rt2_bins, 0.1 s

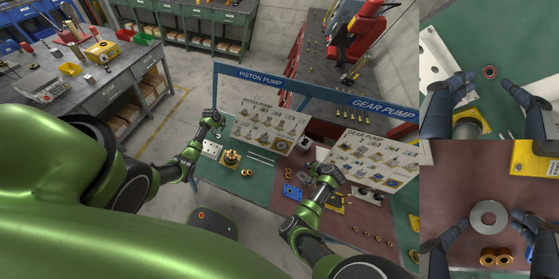R 583 -406 837, 0 0 -100, -99 -16 0, 76, tips 0 -47 145, 12 47 147, -12 46 147. L 653 198 880, 0 0 -100, 86 -52 0, 41, tips 0 30 145, 12 -29 147, -12 -29 147. Base. Camera 98 27 1700, 49 21 -85, 39 -92 0

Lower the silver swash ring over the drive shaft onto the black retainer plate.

0 128 128 128 128 128 128 113 128 132 128 128 124 128 128 124 128 128 128 128 128 128 128 170 128 128 128 128 128 128 128 128 128 128 128 128
